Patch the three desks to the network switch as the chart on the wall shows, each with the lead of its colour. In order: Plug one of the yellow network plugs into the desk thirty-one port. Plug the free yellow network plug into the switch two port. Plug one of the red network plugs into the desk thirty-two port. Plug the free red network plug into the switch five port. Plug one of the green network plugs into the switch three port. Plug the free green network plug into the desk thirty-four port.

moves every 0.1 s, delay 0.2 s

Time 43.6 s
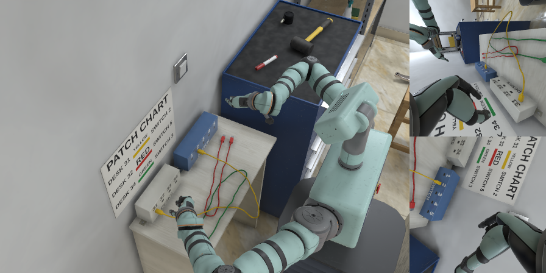C550 R529799553501553584400507496053t513493604i513581606m505536562e597781574 L472820449435565539451503413016t513480604i513441605m505463562e512754354

R498546511497507502500t500512500i500493499
R498547510497507502500t500512500i500491500
R498547510497507502500t500512500i500489500
R497546510497507502500t500510500i500490500e502519495
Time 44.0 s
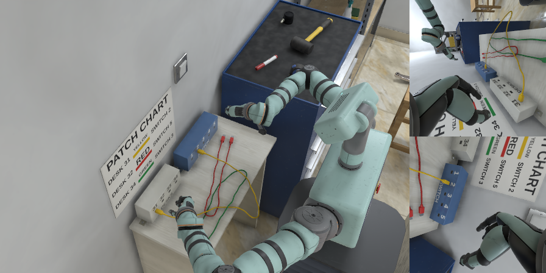C550 R528819557508558581400504507032t513508605i513571606m505536562e599793572 L472820449435565539451503413016t513480604i513441605m505463562e512754354

R497546510496507503500t500507499i500492499m500500499e501517494
R498545510496506503500t500498500i500497500m500501500e500518493
R498541509497506502500t500501500i500499500e499516493
R498536509498505502500t501511498i502488497m500500499e498514493
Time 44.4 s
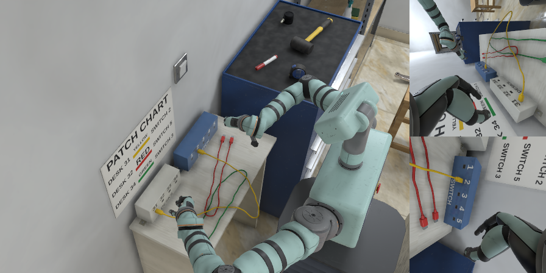C550 R526840562516562577402502519016t513519604i513559605m505536562e600802570 L472820449435565539451503413016t513480604i513441605m505463562e512754354

R499530507498504502500t500501500i500499500m500500501e498511494
R500523505498503501500t499499500i499503500m500500501
R500516503498502501500t499496501m500500501
R500510502
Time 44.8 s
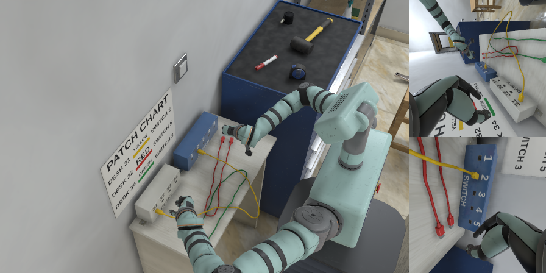C550 R525857565521565573404501527012t513521604i513556605m505537562e599808567 L472820449435565539451503413016t513480604i513441605m505463562e512754354

R500504501
hold
hold
hold
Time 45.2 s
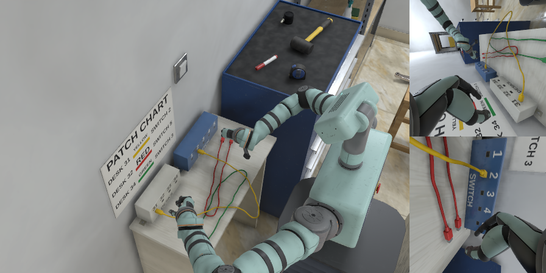C550 R525860566521566573404500527015t513520605i513559605m505537563e599809566 L472820449435565539451503413016t513480604i513441605m505463562e512754354

hold
R502509500
R502519500500499500500
R501522500500498500500
R502522500
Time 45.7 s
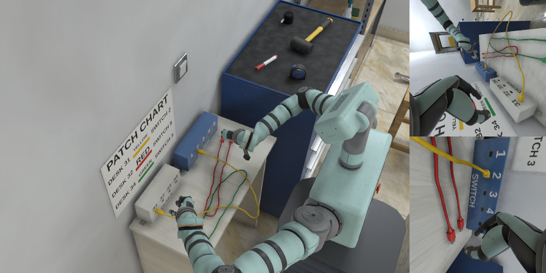C550 R525865566520566573404500527015t513520605i513559605m505537563e599810565 L472820449435565539451503413016t513480604i513441605m505463562e512754354

R502519500500499500500e497505496
R501514500e496502497
R501509500
R501506499
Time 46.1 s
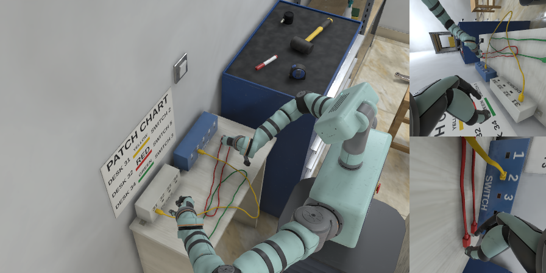C550 R525874566520565573403501525015t513520605i513559605m505537563e598813563 L472820449435565539451503413016t513480604i513441605m505463562e512754354

hold
hold
hold
R501499501
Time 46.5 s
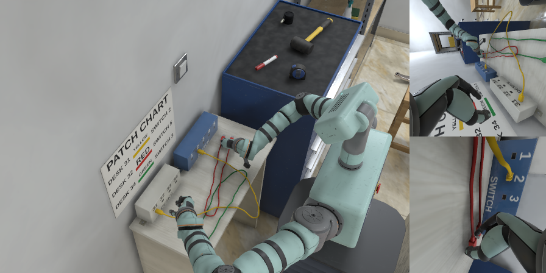C550 R525876566519565573403501525015t513520605i513559605m505537563e597814563 L472820449435565539451503413016t513480604i513441605m505463562e512754354

hold
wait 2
Rt500506500i500496500
hold
Rt500506500i500496500
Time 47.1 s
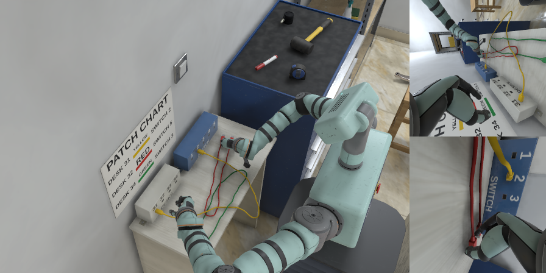C550 R525876566519565573403501525014t513521605i513558605m505537563e597814563 L472820449435565539451503413016t513480604i513441605m505463562e512754354

Rt500505500i500496500
Rt500505500i500496500
Rt500505500i500496500
Rt500501500i500499500
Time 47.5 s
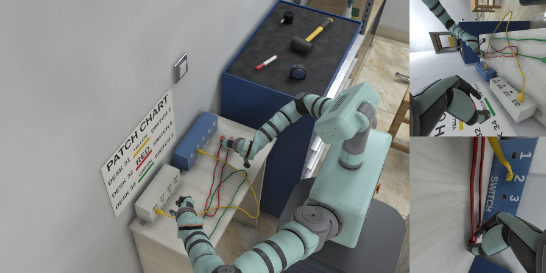C550 R525876566519565573403501525005t513527605i513554605m505537563e597814563 L472820449435565539451503413016t513480604i513441605m505463562e512754354

Rt501505498i501496499m500500499
Rt501509496i502491497m500500497
Rt501512496i502488496
Rm500500497
Rm500500497
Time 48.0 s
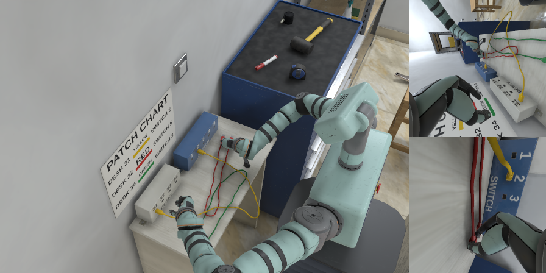C550 R525876566519565573403501525002t513529604i513552605m505537561e597814563 L472820449435565539451503413016t513480604i513441605m505463562e512754354

hold
Rm500500497
hold
R503493498500497501500
R506483495500493501500m500500498
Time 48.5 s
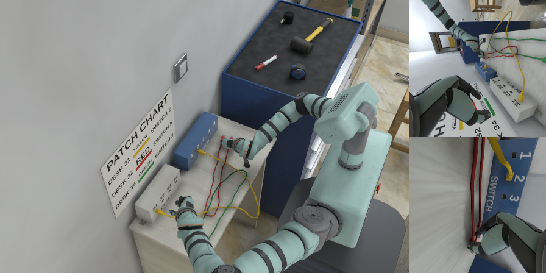C550 R525876566519565573403501525002t513530604i513552605m505537557e597814563 L472820449435565539451503413016t513480604i513441605m505463562e512754354

R507478493500490500500
R505479491500486500500
R503481489499483500500m500501498
R501482487499482499500
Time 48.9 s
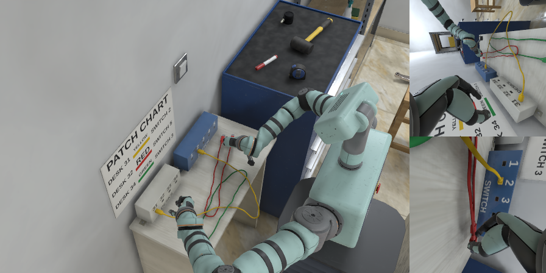C550 R527869564510566575401500513002t513530604i513552605m506537554e602808568 L472820449435565539451503413016t513480604i513441605m505463562e512754354

R500484487500482499500e505477511
R499485487500482500500
R497485486499482500500
R497486485499482500500
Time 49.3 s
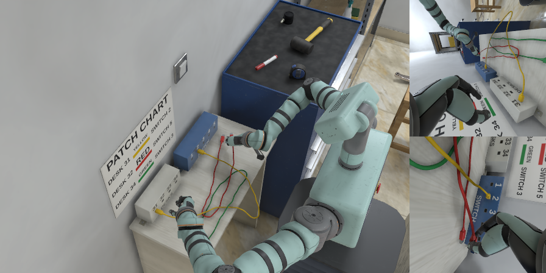C550 R526861557487566574402501482003t513530604i513552605m506538553e606799573 L472820449435565539451503413016t513480604i513441605m505463562e512754354

R497487485499482500500
R495488485499481500500
R494491484499481500500
R494492484499482500500
